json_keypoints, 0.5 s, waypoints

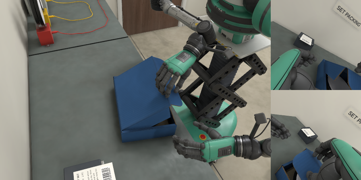R 487 246 173, 31 12 -94, 89 30 34, 39, tips 17 20 124, 21 74 126, 4 75 126, -13 75 121, -28 76 110. L 500 378 121, 29 -90 -32, -96 -28 -7, 82, tips 15 1 124, 21 -96 126, 4 -95 126, -12 -95 122, -28 -96 107. Base. Camera 797 648 687, -28 -64 -72, -92 40 1
{"right": {"points": [449.1, 231.8, 286.1, 460.4, 237.4, 163.1, 513.1, 255.4, 183.1], "thumb": [17.1, 20.4, 124.2], "index": [21.2, 74.4, 125.7], "middle": [3.9, 74.6, 125.6], "ring": [-12.9, 74.5, 121.3], "little": [-27.7, 76.3, 109.5]}, "left": {"points": [465.3, 486.0, 158.7, 450.9, 363.3, 117.2, 548.3, 391.7, 124.2], "thumb": [15.0, 1.4, 124.4], "index": [21.0, -95.7, 125.8], "middle": [3.9, -94.9, 125.5], "ring": [-12.3, -94.6, 122.2], "little": [-27.8, -95.9, 106.7]}, "base": [0.0, 0.0, 0.000]}

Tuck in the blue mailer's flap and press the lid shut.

{"right": {"points": [449.9, 232.4, 285.1, 461.7, 238.2, 162.3, 513.6, 256.0, 182.0], "thumb": [15.1, 20.4, 124.2], "index": [21.2, 73.8, 125.6], "little": [-27.6, 76.5, 109.5]}, "left": {"points": [510.1, 487.4, 163.9, 481.6, 373.9, 105.2, 584.4, 389.3, 119.2], "thumb": [14.8, 3.3, 124.1], "index": [20.9, -97.2, 125.6], "middle": [3.9, -96.6, 125.4], "ring": [-12.3, -97.0, 121.8], "little": [-27.8, -97.5, 106.2]}, "base": [0.2, -0.4, 0.000]}
